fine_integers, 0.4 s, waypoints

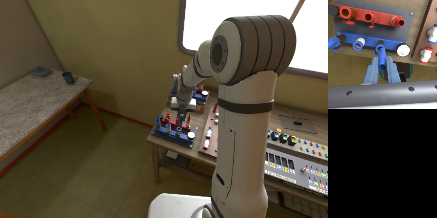R 509 106 160, -1 -1 -100, -6 -100 1, 14. Base. Camera 3 157 743, 69 5 -72, 8 -100 0
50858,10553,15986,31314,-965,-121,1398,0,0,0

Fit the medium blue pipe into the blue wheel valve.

50659,11030,15083,31417,-925,-55,81,13,0,-11
